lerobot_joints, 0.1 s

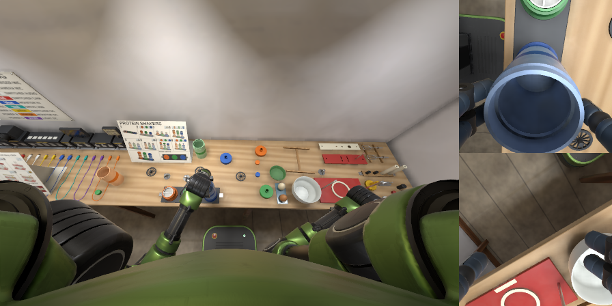R joints 59 -14 125 -34 -89 -126, 190 -520 213, 0 0 -100, 48 88 0, 88, tips 0 -53 145, 12 52 147, -12 52 147. L joints -27 -23 126 -18 -67 -153, 354 117 178, -1 0 -100, 100 -1 -1, 70, tips 0 44 145, 12 -43 147, -12 -43 147. Torso joints 829. Base. Camera 98 0 968, 51 0 -86, 0 -100 0
{"right_j1.pos": 58.9, "right_j2.pos": -14.2, "right_j3.pos": 125.5, "right_j4.pos": -33.7, "right_j5.pos": -88.8, "right_j6.pos": -126.1, "right_grip.pos": 70, "right_thumb_x.pos": 0.0, "right_thumb_y.pos": -52.8, "right_thumb_z.pos": 145.3, "right_index_x.pos": 11.5, "right_index_y.pos": 52.2, "right_index_z.pos": 146.8, "right_middle_x.pos": -11.5, "right_middle_y.pos": 51.7, "right_middle_z.pos": 146.7, "left_j1.pos": -26.9, "left_j2.pos": -23.2, "left_j3.pos": 126.4, "left_j4.pos": -17.9, "left_j5.pos": -67.5, "left_j6.pos": -152.5, "left_grip.pos": 56, "left_thumb_x.pos": 0.0, "left_thumb_y.pos": 44.1, "left_thumb_z.pos": 145.2, "left_index_x.pos": 11.5, "left_index_y.pos": -43.4, "left_index_z.pos": 146.7, "left_middle_x.pos": -11.5, "left_middle_y.pos": -43.1, "left_middle_z.pos": 146.7, "t1.pos": 828.7, "forward.pos": 0.0, "left.pos": 0.0, "turn_left.pos": 0.0}

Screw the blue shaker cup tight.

{"right_j1.pos": 58.9, "right_j2.pos": -14.2, "right_j3.pos": 125.5, "right_j4.pos": -33.7, "right_j5.pos": -88.8, "right_j6.pos": -126.1, "right_grip.pos": 70, "right_thumb_x.pos": 0.0, "right_thumb_y.pos": -52.8, "right_thumb_z.pos": 145.2, "right_index_x.pos": 11.5, "right_index_y.pos": 53.0, "right_index_z.pos": 146.7, "right_middle_x.pos": -11.5, "right_middle_y.pos": 52.1, "right_middle_z.pos": 146.7, "left_j1.pos": -23.4, "left_j2.pos": -24.2, "left_j3.pos": 127.0, "left_j4.pos": -8.4, "left_j5.pos": -63.5, "left_j6.pos": -167.1, "left_grip.pos": 44, "left_thumb_x.pos": 0.0, "left_thumb_y.pos": 34.6, "left_thumb_z.pos": 144.7, "left_index_x.pos": 11.5, "left_index_y.pos": -35.9, "left_index_z.pos": 146.2, "left_middle_x.pos": -11.5, "left_middle_y.pos": -34.6, "left_middle_z.pos": 146.2, "t1.pos": 828.7, "forward.pos": -0.1, "left.pos": 0.0, "turn_left.pos": 0.0}
